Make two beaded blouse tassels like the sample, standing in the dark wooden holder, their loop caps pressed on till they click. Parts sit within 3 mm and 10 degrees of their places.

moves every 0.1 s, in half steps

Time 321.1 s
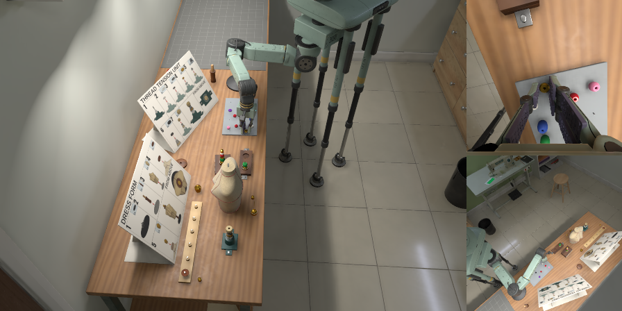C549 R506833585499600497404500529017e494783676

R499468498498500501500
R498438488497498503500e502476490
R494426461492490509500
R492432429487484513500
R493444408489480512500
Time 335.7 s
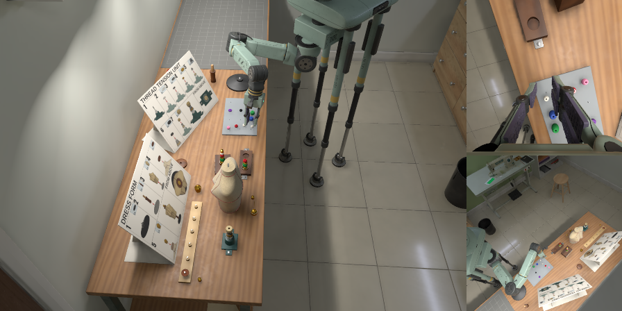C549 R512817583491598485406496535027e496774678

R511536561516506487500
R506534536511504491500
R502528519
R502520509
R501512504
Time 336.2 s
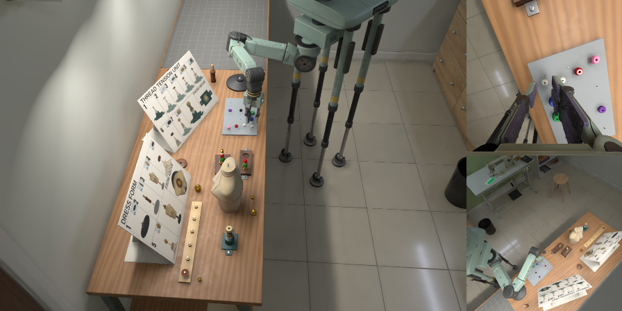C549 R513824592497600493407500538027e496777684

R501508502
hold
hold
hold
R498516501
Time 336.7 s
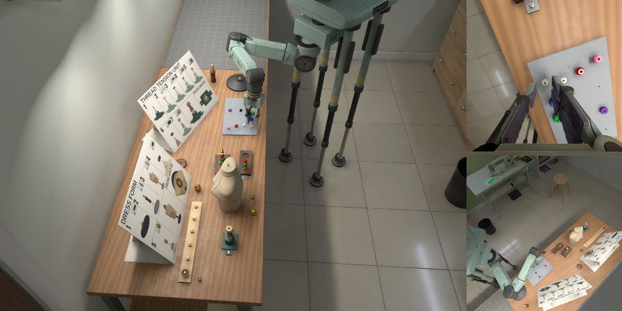C549 R514825593497600494407500538027e496778684

R498532501
R498538501
R500528500
R500516500
R500508500
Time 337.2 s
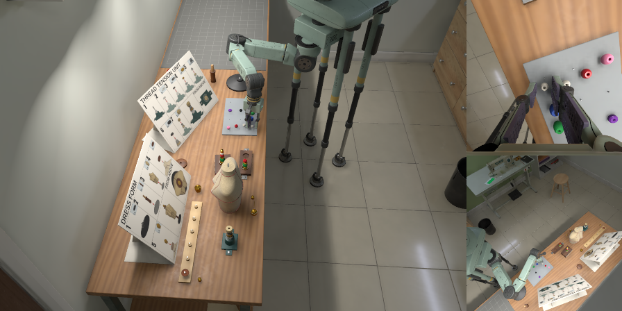C549 R513832593497600494407500538027e495781684

hold
hold
R500500500500500500483
hold
hold
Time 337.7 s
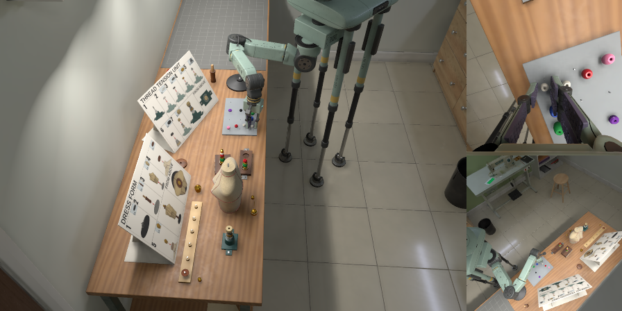C549 R513833593497600494407500538020e495782684

hold
hold
hold
R500500500500500500496
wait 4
R500470497498498501500
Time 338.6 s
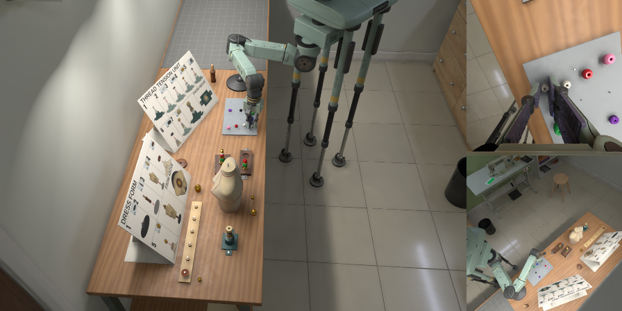C549 R513832593497600494407500537013e495782684

R498440488497498503500e502476490
R495430463492492509500e502470470
R491436432486488514500e501470453
R489442411483486517500e500472443
R486448406483484517500
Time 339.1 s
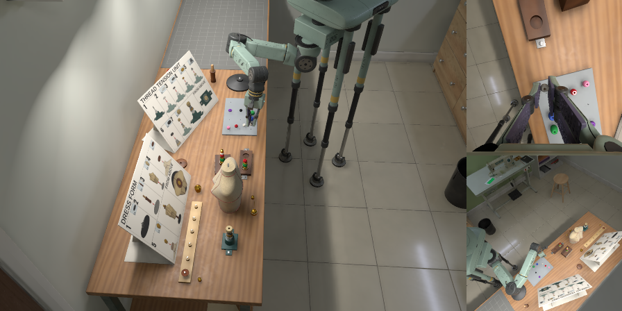C549 R511816578489598483405494529013e495774676

R483458403486484511500
R479464398491486508500
R479474398497486503500
R482478399502486499500
R484480397509488495500
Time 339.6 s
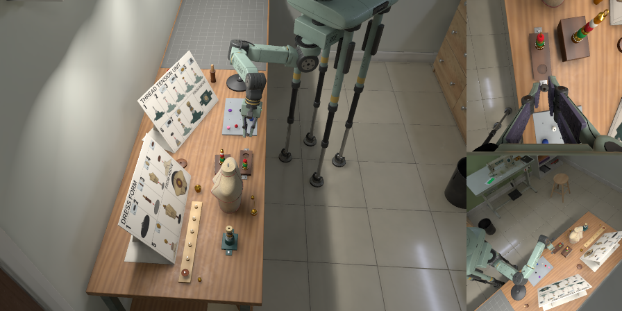C549 R506807552489597479402492517013e498770654

R482482396515488490500
R483490406517490489500
R487498418515492490500
R492508439513494494500
R494516461507496497500
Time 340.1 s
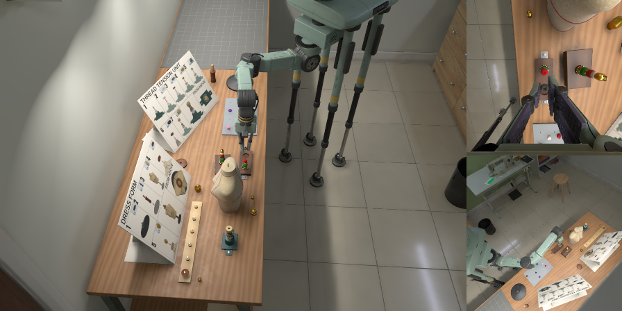C549 R503806530499600492400500508013e510769624

R495518481503498497500
R496518498
R500512503
R500508503
hold
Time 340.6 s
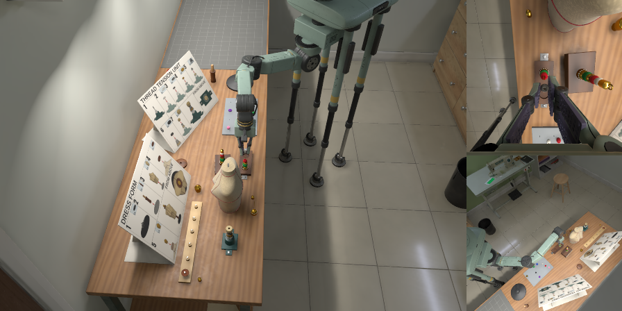C549 R503809530500600493400500508013e512770621

hold
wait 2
R499502496
R501506492
R501508489
R501506489
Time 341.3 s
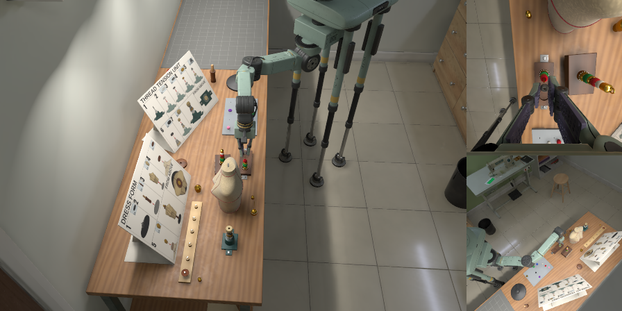C549 R503810528500600493400501508013e512771620

R501506492
R501508494
R500510497
R499512498
hold
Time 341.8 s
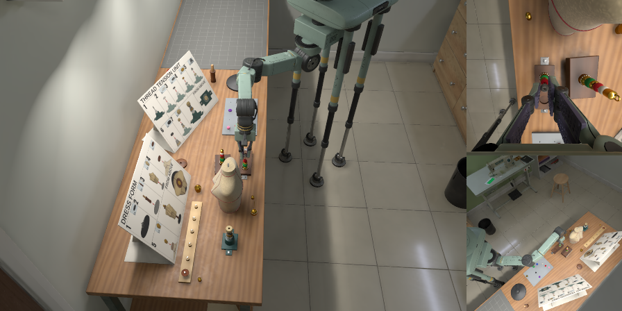C549 R503813527500600493400500508013e513772618

R500504500
hold
hold
hold
R500512500
R500520500
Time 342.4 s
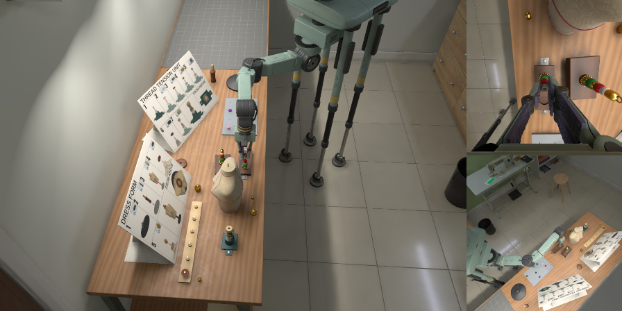C549 R503814527500600493400500508013e513773619

R498522501
R500514500500500500511
R500508500
hold
hold
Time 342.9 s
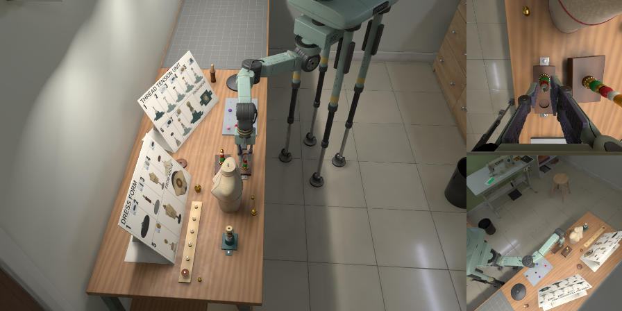C549 R503817527500600493400500508025e512774619

hold
hold
R501466502498500501509
R504432505495500504500
R515408521486504509500
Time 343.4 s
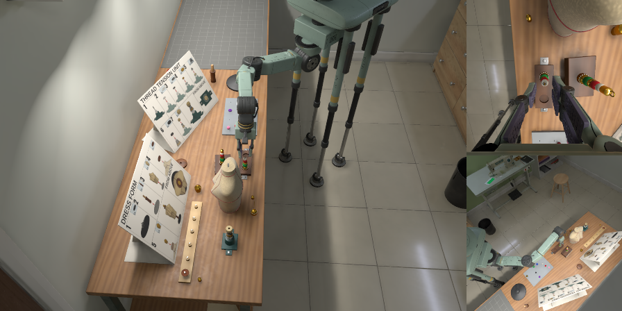C549 R503808528498600490400499508032e512771620

R526408541479506512500
R530408556474508516500e462458596
R536410563471510515500e467462599
R540414565470510514500e474464601
R541416570470510514500e483464599
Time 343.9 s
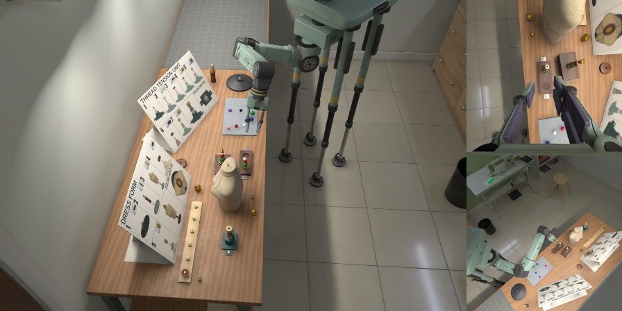C549 R512785543482593467402488518034e504760643

R540418571472510513500e488470590
R538422569476510509500e488494564
R533426563484508505500e493498542
R527438553492506499500
R522452539
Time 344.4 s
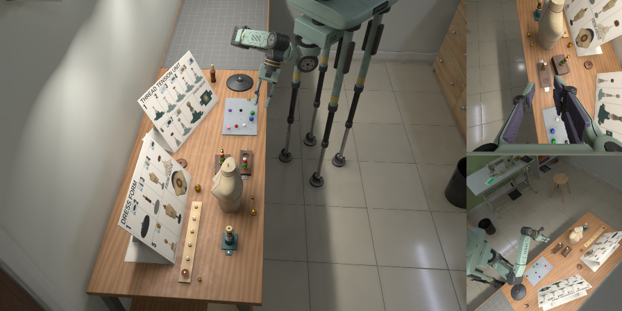C549 R521766559474585453405486527034e502755659

R514466527499502498500
R506484513
R502494506
R500500500
hold
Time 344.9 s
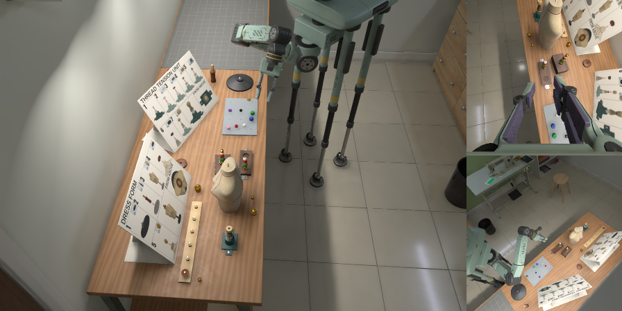C549 R523763561474585453405486528034e503753662

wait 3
B500502499
B501504498
B501507497
B501509495
B501511494
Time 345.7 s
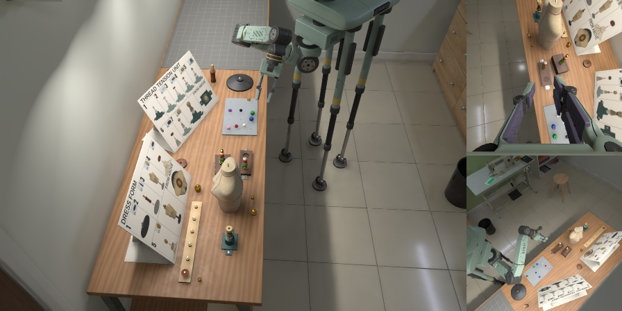C549 R523763560474585454405486528034e504753660

B502513493
B502515492
B502517491
B502519490
B503522489
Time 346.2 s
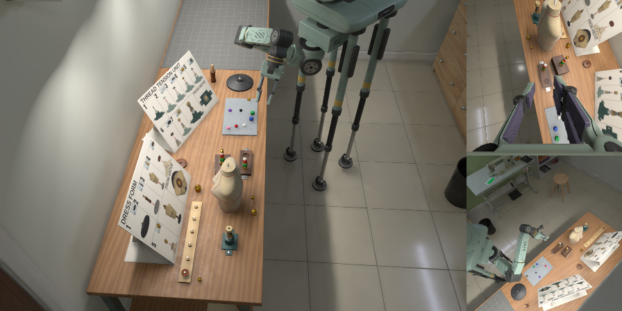C549 R523763557472585454406486531034e507753657

B503524488
B503525487
B504527486
B504529485
B504530484
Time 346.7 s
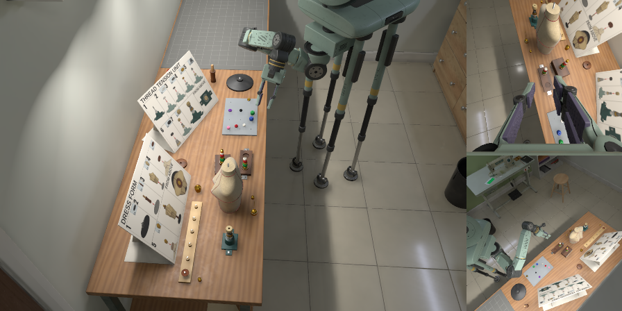C549 R523763550470585456408486536034e512753651

B504533483
B505534482
B505536481
B505537481
B505538480
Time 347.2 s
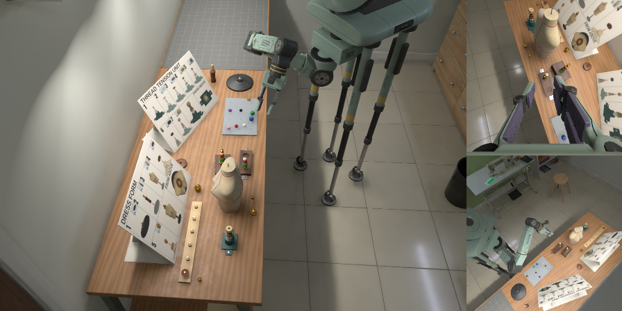C549 R522763542467585458410486542034e519753644

B506539479
B506541478
B506542479
B506544478
B506544477
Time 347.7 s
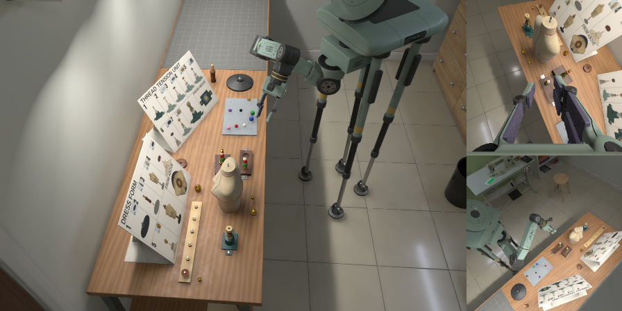C549 R521763532464585461414486549034e525753633

B506544477
B506545477
B507546476
B507547475
B507547475
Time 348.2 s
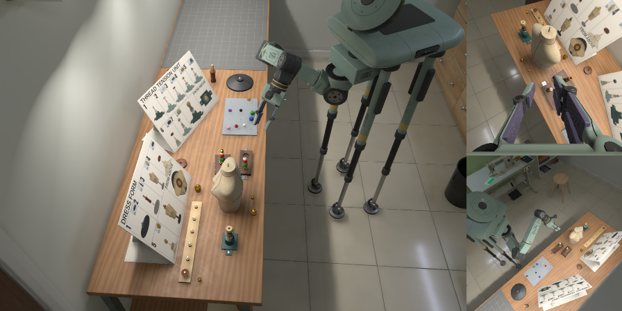C549 R519763521461585464418486556034e532753622

B507547475
B507548475
B507548475
B507548475
B507548475
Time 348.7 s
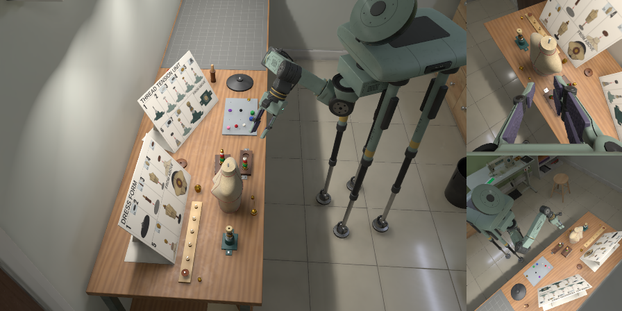C549 R515763510458585468424486564034e537753609

B506548475
B506547476
B507547476
B507546476
B507545476
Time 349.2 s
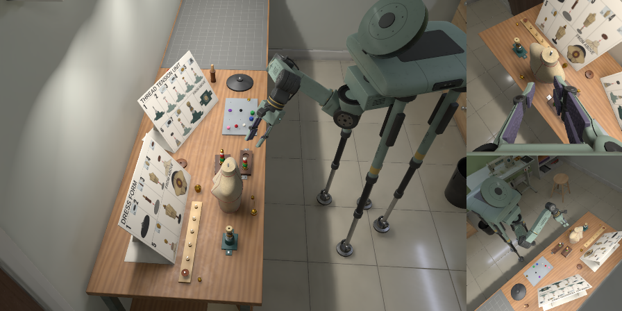C549 R511763499455585472430486570034e542753596

B506545476
B506544477
B506544477
B506542479
B506542478
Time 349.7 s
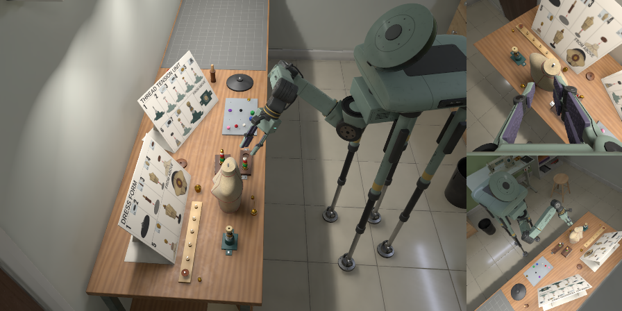C549 R506763490453585476436486576034e545753584

B506540479
B505539479
B505537481
B505536482
B505535482
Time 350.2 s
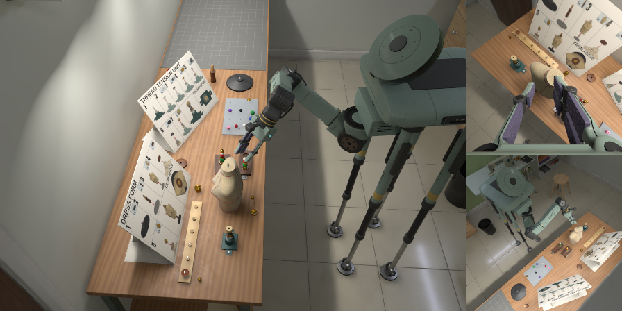C549 R501762482451585479442486580034e547753573

B504533482
B504531484
B504530485
B504528486
B504526486
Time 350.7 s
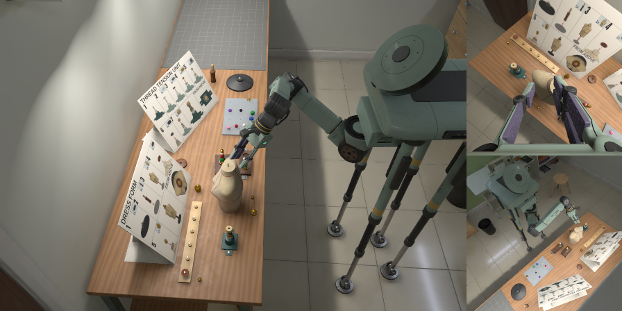C549 R496763475450585482447486584034e548753564

B503524487
B503522488
B502520490
B502518491
B502516492
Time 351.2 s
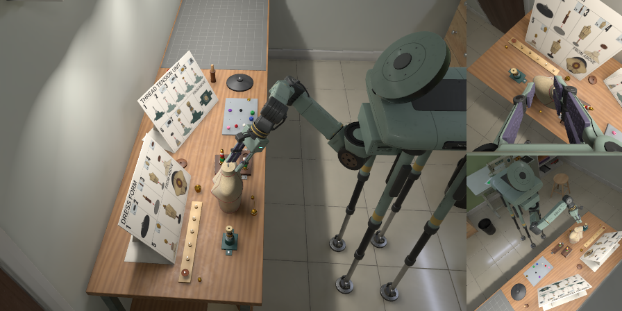C549 R493763471449585484450486586034e548753557

B502513493
B502511494
B501509495
B501507496
B500505498
